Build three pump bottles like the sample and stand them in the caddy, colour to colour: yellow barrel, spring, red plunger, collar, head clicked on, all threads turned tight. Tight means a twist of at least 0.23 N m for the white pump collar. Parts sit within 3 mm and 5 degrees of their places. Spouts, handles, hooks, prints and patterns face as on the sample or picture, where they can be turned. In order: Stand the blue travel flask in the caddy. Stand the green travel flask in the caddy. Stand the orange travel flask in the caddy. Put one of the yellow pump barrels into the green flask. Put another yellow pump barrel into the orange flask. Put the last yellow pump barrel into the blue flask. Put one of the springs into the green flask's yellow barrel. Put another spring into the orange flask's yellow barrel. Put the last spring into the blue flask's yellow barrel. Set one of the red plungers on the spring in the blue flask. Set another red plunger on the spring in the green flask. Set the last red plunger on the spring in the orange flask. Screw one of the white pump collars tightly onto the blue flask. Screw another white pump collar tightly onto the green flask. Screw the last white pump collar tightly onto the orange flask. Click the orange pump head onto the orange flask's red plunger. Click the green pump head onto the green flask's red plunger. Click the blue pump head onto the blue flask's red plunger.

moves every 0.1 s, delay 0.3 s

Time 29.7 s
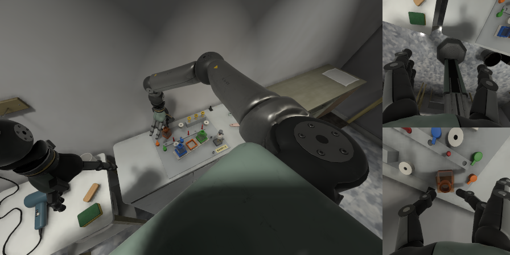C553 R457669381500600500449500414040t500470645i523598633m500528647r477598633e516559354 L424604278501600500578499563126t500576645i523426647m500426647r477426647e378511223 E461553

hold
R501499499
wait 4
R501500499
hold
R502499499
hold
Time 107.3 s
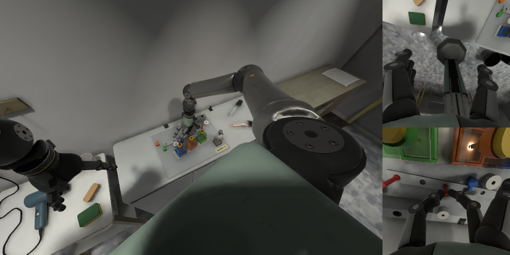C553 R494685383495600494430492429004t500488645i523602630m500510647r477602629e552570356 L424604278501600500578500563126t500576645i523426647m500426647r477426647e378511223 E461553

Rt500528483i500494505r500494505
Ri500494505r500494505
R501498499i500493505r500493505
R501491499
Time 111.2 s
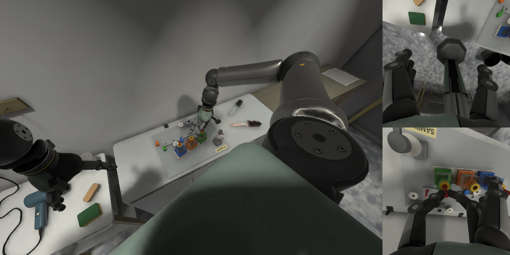C553 R517661373492599492431489429001t500490644i523586642m500508646r477579645e583557349 L424604278501600500578500563126t500576645i523426647m500426647r477426647e378511223 E461553

hold
hold
hold
R500499498t500514493m500476487
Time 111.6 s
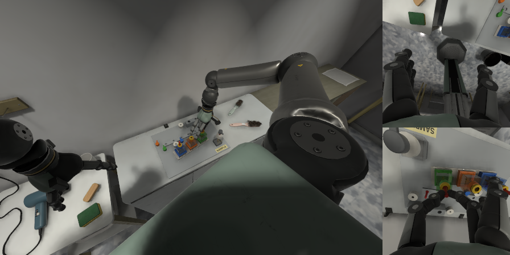C553 R517662373492599492431489429001t500490644i523586642m500509646r477579645e582557350 L424604278501600500578500563126t500576645i523426647m500426647r477426647e378511223 E461553

Rt500501500m500499500
R500498499t500499500m500501500
hold
Rt500499499
Rm500500499
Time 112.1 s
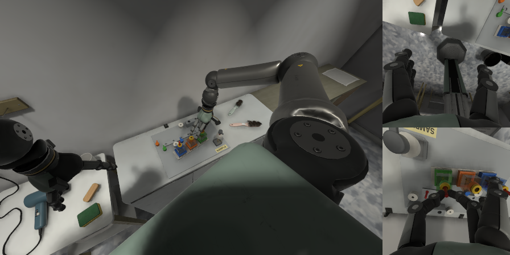C553 R517662372492599492431489429004t500489644i523586642m500510647r477579645e583557349 L424604278501600500578500563126t500576645i523426647m500426647r477426647e378511223 E461553

Rt500495499i500501499m500504499r500502499
Rt500492500i500508494m500507499r500512493
R500498498t500492501i500509494m500507500r500517490
R500496498t500496501i500511492m500504500r500517489
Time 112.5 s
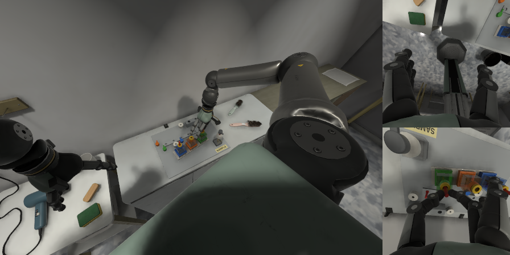C553 R517662372492599492431489429007t500487644i523586642m500511647r477579645e583557349 L424604278501600500578500563126t500576645i523426647m500426647r477426647e378511223 E461553

R500492499t500499501i500510492m500501501r500512491
R500487500i500506495
R500485506500502500500i500507494
R500487515500504499500r500505496
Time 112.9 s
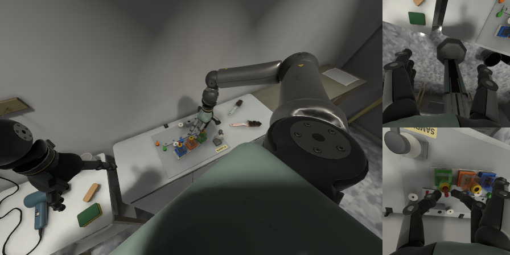C553 R517661372492599492431489429020t500480644i523596635m500518646r477596635e583557349 L424604278501600500578500563126t500576645i523426647m500426647r477426647e378511223 E461553

R501498528501506498500i500503497r500505496
R501511537501508498500i500501499
R502525538501509498500r500504496e473508511
R502533533501508499500r500503497e472512510
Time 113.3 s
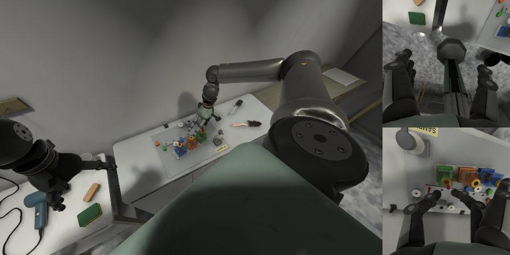C553 R517657380492599493427490433019t500481645i523602629m500517647r477598633e581556351 L424604278501600500578500563126t500576645i523426647m500426647r477426647e377511223 E461553

R502534522501505499500r500503497e475515507
R501531511501503499500r500503498e480516504
R500523504e486513502
R500514500r500504497e491506501
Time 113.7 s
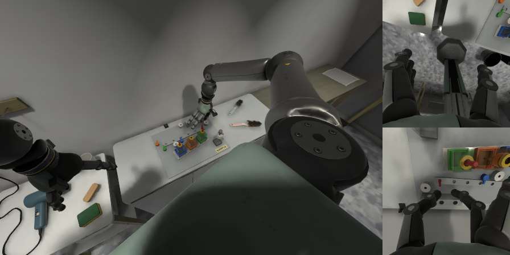C553 R518670394494600494420492441019t500481645i523603629m500517647r477599632e570561354 L424604278501600500578500563126t500576645i523426647m500426647r477426647e378511222 E461553

R501507499501500500500r500502498e494502501
R500503499e497503500
hold
Rr500502498
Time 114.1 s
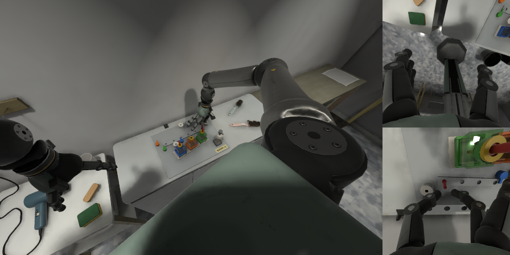C553 R518678395494600495419492442019t500481645i523603629m500517647r477603629e567564355 L424604278501600500578500563126t500576645i523426647m500426647r477426647e378511223 E461553

hold
hold
hold
hold
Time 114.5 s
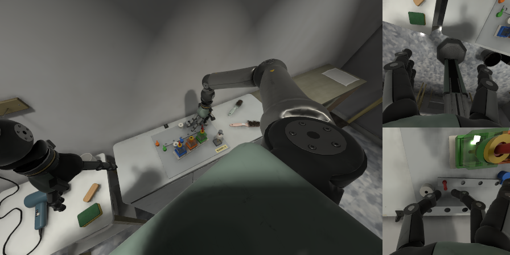C553 R519678395494600495419492442019t500481645i523603629m500517647r477601631e567565355 L424604278501600500578500563126t500576645i523426647m500426647r477426647e378511223 E461553

hold
R500505499
R500512499
R500514499
R500511499t500501500m500498500r500502498
R500507498t500505500m500495500
R500503498m500495500
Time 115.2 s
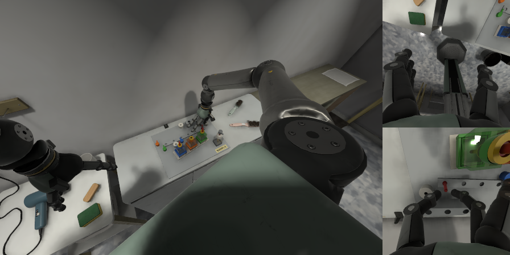C553 R519683396494600495419492442019t500481645i523603629m500517647r477601631e565567355 L424604278501600500578500563126t500576645i523426647m500426647r477426647e378511223 E461553

R500500499t500505500m500494500
Rt500505500m500494500
Rt500505500m500494500
Rt500505500m500494500
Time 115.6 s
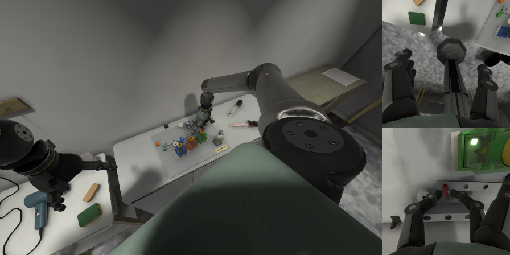C553 R519685395494600495419492442011t500484645i523603629m500513647r477600632e564568355 L424604278501600500578500563126t500576645i523426647m500426647r477426647e378511223 E461553

Rt500505498i500499501m500490496
Rt500516492i500496503m500474485r500499500
Rt500526484i500494505m500461471r500497503
Rt500528482i500494505m500459468r500494505
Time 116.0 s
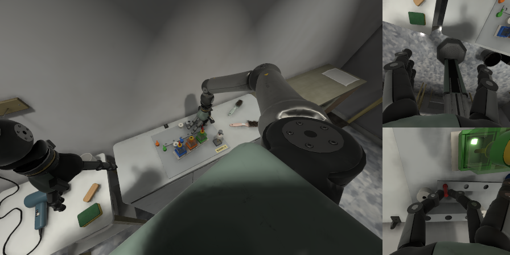C553 R519685396494600495419492442005t500488645i523603629m500510648r477600632e564568355 L424604278501600500578500563126t500576645i523426647m500426647r477426647e378511223 E461553

Rt500529482i500494505m500458468r500494504
Rt500528483i500494505r500494504
R500497498i500493505
R500492499i500493505r500494504
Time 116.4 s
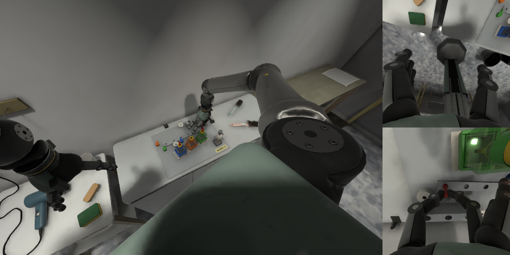C553 R519685396494600495419492442001t500490644i523596634m500508646r477594636e564568355 L424604278501600500578500563126t500576645i523426647m500426647r477426647e378511223 E461553

R500484498i500496503r500493504
R498470494500503500500i500496503
R494459489500506500500i500498501
R489455480500511500500t500527484i500499500r500496502
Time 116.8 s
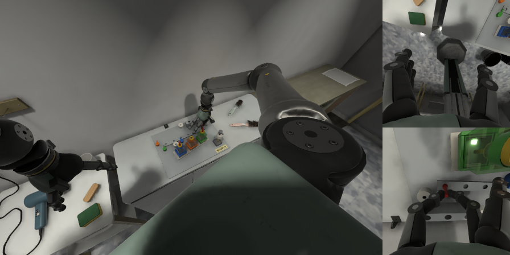C553 R519682395494600495419492442001t500490644i523589640m500508646r477587641e566567355 L424604278501600500578500563126t500576645i523426647m500426647r477426647e378511223 E461553

R485458470500516500500
R481465463500519499500i500503498r500496502e511488497
R479473461500521499500e506491498
R477479458500524500500e501496500
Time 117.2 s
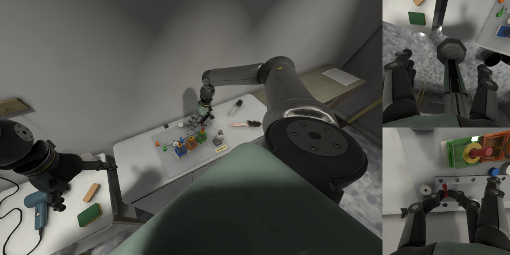C553 R515666389493600496412492453001t500490644i523584643m500508646r477583643e574560353 L424604278501600500578500563126t500576645i523426647m500426647r477426647e378511223 E461553

R478486458499524500500e495501502
R480492462499521500500e493501503
R483497467500518500500
R488502477500513500500
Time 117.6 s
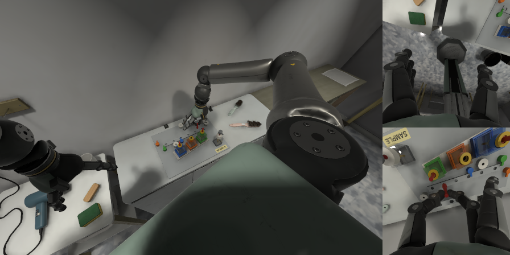C553 R505655371492600499401492487001t500490644i523585643m500508646r477580645e576558352 L424605278501600500578500563126t500576645i523426647m500426647r477426647e378512223 E461553

R494505487499507500500
R498506494
R499504498
R500501499
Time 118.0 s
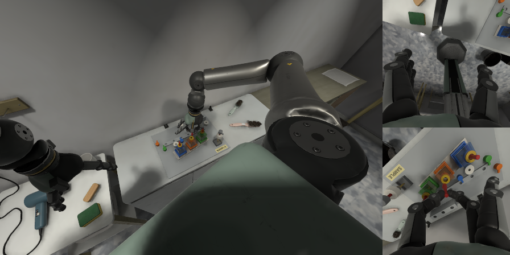C553 R500655361492600501400492506001t500490644i523585642m500508646r477580645e573559354 L424604278501600500578500563126t500576645i523426647m500426647r477426647e378511223 E461553

hold
hold
hold
hold
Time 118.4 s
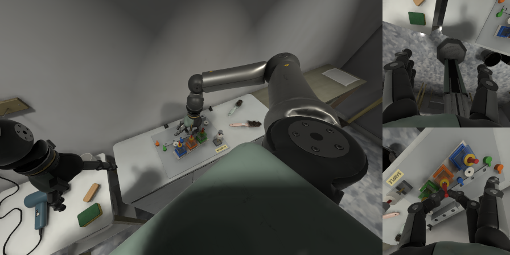C553 R499657360492600500401492507001t500490644i523585642m500508646r477580645e573559353 L424604278501600500578500563126t500576645i523426647m500426647r477426647e378511223 E461553

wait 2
R500500498501500501500
R501501498501500504500
R502502498500500504500
R502503498
R500504499
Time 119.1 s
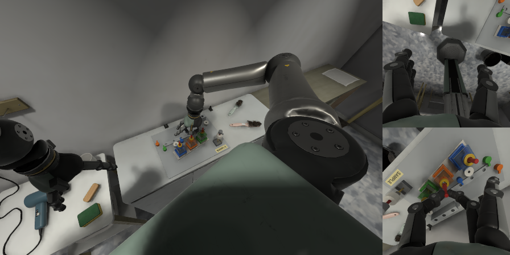C553 R500658360490599501401490507001t500490644i523585642m500508646r477580645e575559353 L424604278501600500578499563126t500576645i523426647m500426647r477426647e378511223 E461553

R499504499
R499504499
R501504499
R501504498
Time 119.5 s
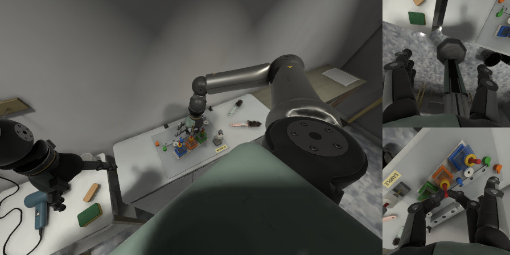C553 R500659360488599500401488507001t500490644i523585642m500508646r477580645e576560352 L424604278501600500578500563126t500576645i523426647m500426647r477426647e378511223 E461553

R501505498
R501506499
R501505499
R500504499
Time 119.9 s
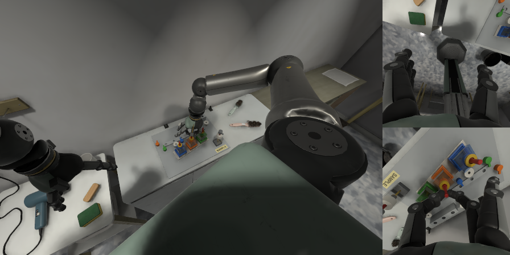C553 R500661360488599500401488507001t500490644i523585642m500508646r477580645e575561353 L424604278501600500578500563126t500576645i523426647m500426647r477426647e378511223 E461553

hold
hold
hold
Rt500519490m500467479r500498501
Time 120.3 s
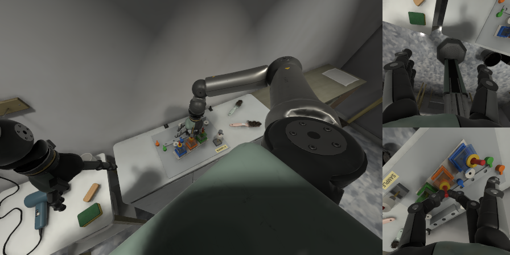C553 R500663360488599500401488507001t500490644i523586642m500508646r477580645e575562352 L424604278501600500578500563126t500576645i523426647m500426647r477426647e378511223 E461553

Rt500504501i500502499m500487495r500497501
Rt500472508i500497501m500522506r500496501
Rt500448505i500493503m500547505r500496501
Rt500444501m500558502r500497501
Rt500457496i500494503
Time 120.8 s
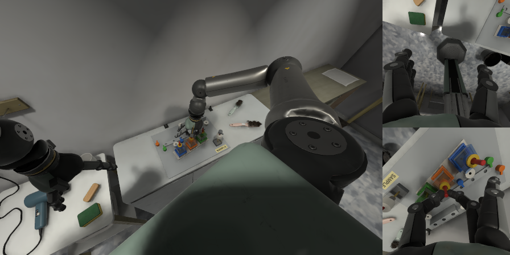C553 R500663360488599500401488507016t500480649i523584643m500514649r477576646e575562352 L424604278501600500578500563126t500576645i523426647m500426647r477426647e378511223 E461553

Rt500474494i500494502m500524496
Rt500485494m500515495
Rt500490496
R500495499t500498498i500496500m500503497r500496500
